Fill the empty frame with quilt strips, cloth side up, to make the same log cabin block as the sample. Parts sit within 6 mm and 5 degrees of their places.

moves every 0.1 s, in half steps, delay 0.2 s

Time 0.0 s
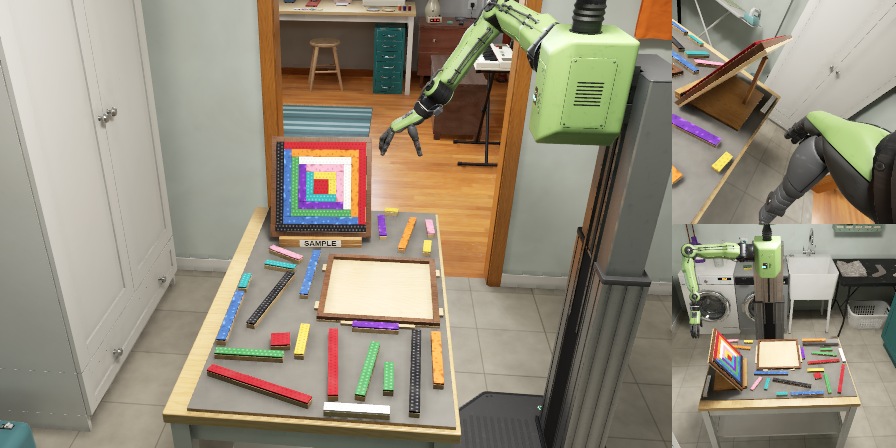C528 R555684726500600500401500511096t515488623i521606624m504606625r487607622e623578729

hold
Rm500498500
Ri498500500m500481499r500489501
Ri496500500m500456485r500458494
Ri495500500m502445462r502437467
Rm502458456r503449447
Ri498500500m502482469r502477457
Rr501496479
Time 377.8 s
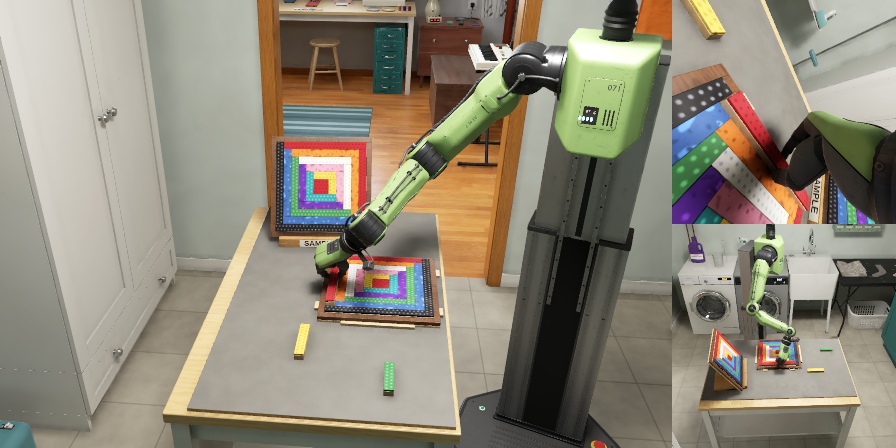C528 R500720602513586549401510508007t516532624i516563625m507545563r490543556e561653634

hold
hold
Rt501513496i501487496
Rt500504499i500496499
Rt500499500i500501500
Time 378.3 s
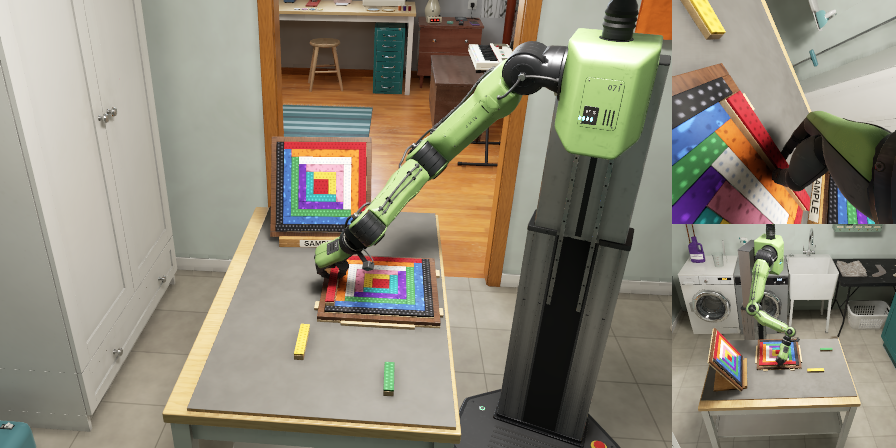C528 R500720602513586549401510508007t516532624i516563625m507545563r490543556e561653633

Rt500498500i500502500
Rt500497500i500503500
Rt500496500i500504500
Rt500494500i500505500m500499505r500498504
Rm500499506r500497506
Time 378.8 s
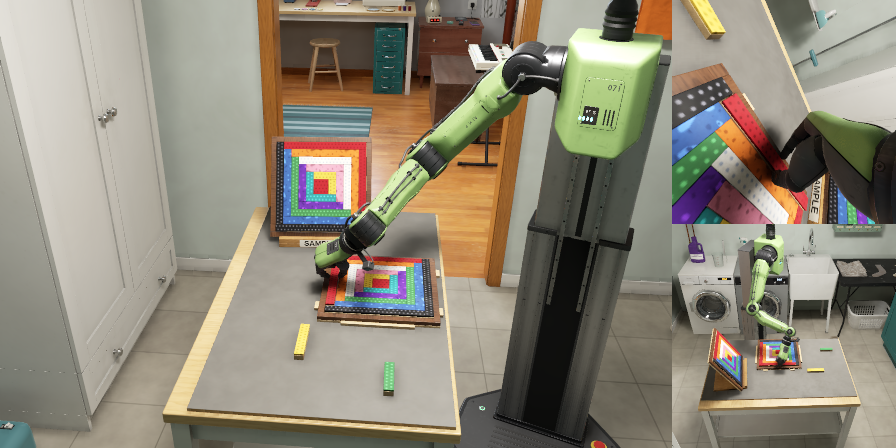C528 R500720602513586549401510508011t516529624i516565626m507545563r490543556e561653633

Rm500500506r500497507
Rt499499500m499500506r500499505
R500498500m499500505r500500504
R502486499501500502500m500499504
R505470497502498503500m500500502
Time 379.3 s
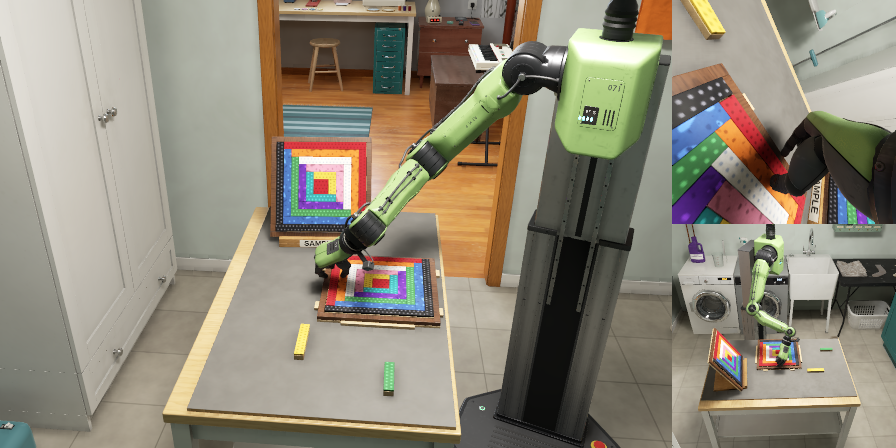C528 R500720602513586549401510508019t516523624i516570626m507544570r490540563e561653633

R519450482507486500500
R537432466512472492500m500500501
R556426451513458487500
R567428441513450484500
R570432442512448485500
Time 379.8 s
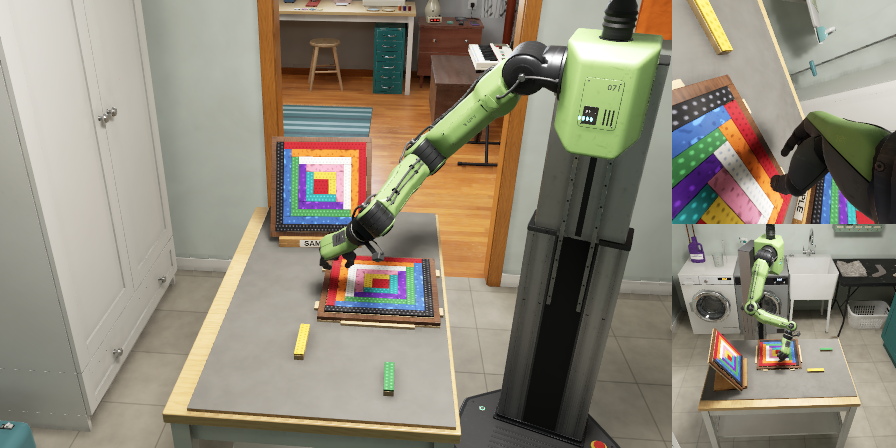C528 R504710598508584554401511497019t515523624i516570626m506543574r490540566e560651637

R566438447508450487500
R551454461505462489500
R536470474503476493500
R517484486501488497500
hold
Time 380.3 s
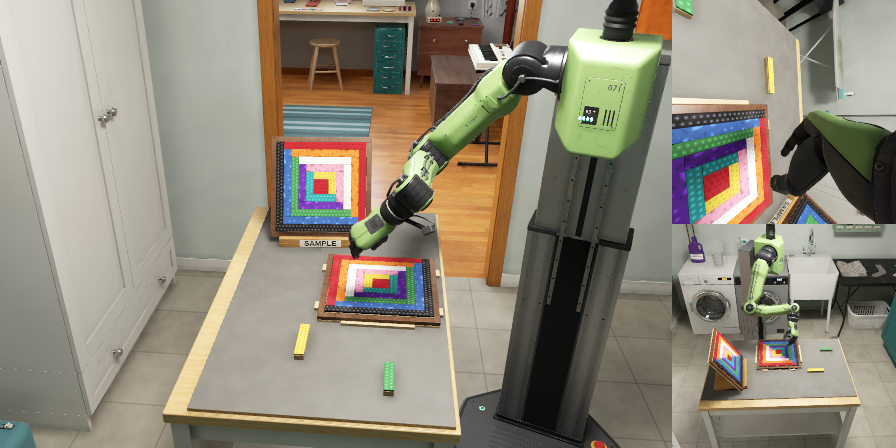C528 R520692585491578561413524456018t515523624i516570626m506543574r490540566e563653637

hold
hold
hold
R501502497
hold
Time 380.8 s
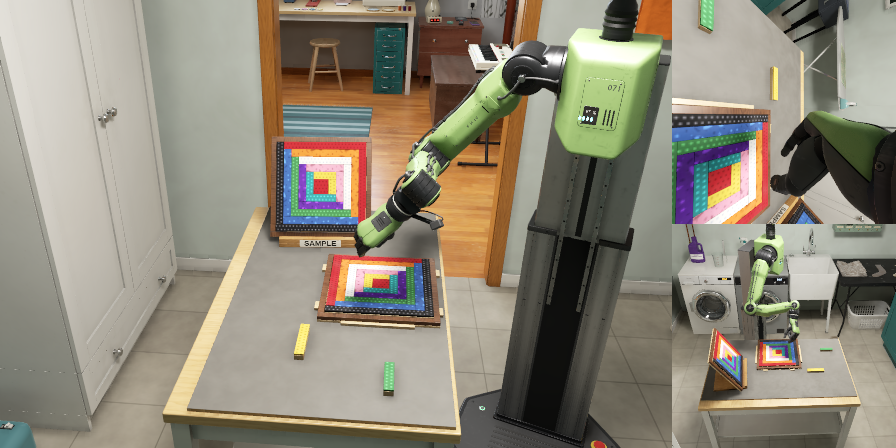C528 R522690583488578561416525452018t515523624i516570626m506543574r490540566e563653637

hold
hold
hold
hold
hold
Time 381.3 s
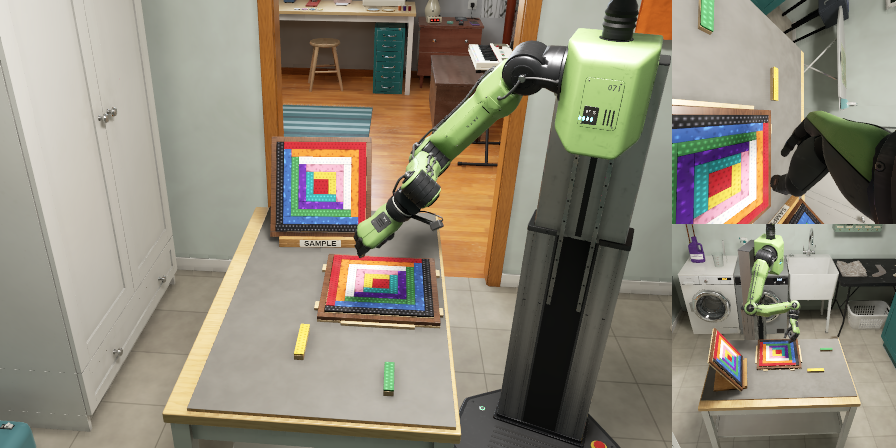C528 R522690583488579561416525452018t515523624i516570626m506543574r490540566e563654637

hold
hold
hold
hold
hold
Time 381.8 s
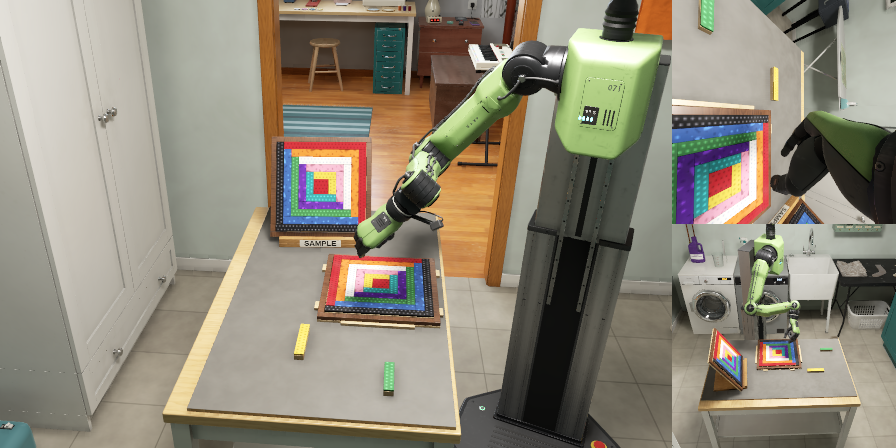C528 R522690583488579561416525452018t515523624i516570626m506543574r490540566e563654637

done
